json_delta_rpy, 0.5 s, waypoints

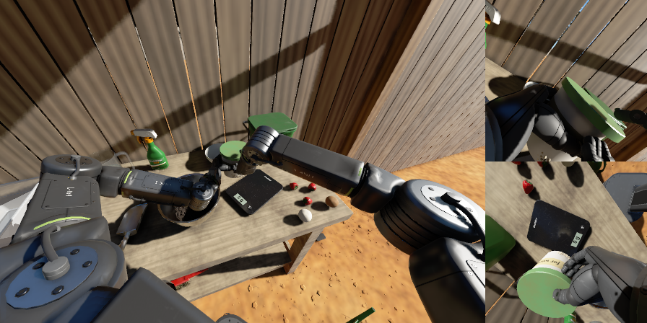R 519 247 222, 61 73 -30, -24 -19 -95, 31, tips 12 18 105, 18 61 105, 3 61 105, -10 62 102, -23 63 92. L 539 294 175, 87 -49 -12, -49 -87 0, 81, tips 14 8 103, 18 -91 102, 3 -89 106, -10 -88 103, -24 -86 87. Camera 129 42 584, 67 35 -65, 46 -89 0

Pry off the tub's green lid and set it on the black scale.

{"right": {"position": {"x": 1.2, "y": 1.3, "z": 1.0}, "rotation": {"roll": 0.0, "pitch": -0.1, "yaw": 0.0}, "grip": 0.20, "thumb": {"thumb_x": 0.1, "thumb_y": 8.0, "thumb_z": 0.0}, "index": {"index_x": 0.0, "index_y": -8.3, "index_z": 0.0}, "middle": {"middle_x": 0.0, "middle_y": -6.6, "middle_z": 0.2}, "ring": {"ring_x": 0.0, "ring_y": -8.4, "ring_z": 0.0}, "little": {"little_x": -0.1, "little_y": -8.4, "little_z": 0.0}}, "left": {"position": {"x": -0.1, "y": -0.3, "z": 0.4}, "rotation": {"roll": -0.1, "pitch": -0.1, "yaw": -0.1}, "grip": 0.88, "thumb": {"thumb_x": -3.7, "thumb_y": -16.5, "thumb_z": 0.8}, "index": {"index_x": -0.1, "index_y": 11.4, "index_z": 3.0}, "middle": {"middle_x": 0.9, "middle_y": 14.8, "middle_z": 1.0}, "ring": {"ring_x": 1.4, "ring_y": 9.8, "ring_z": 2.0}, "little": {"little_x": -0.1, "little_y": -0.8, "little_z": -0.2}}}
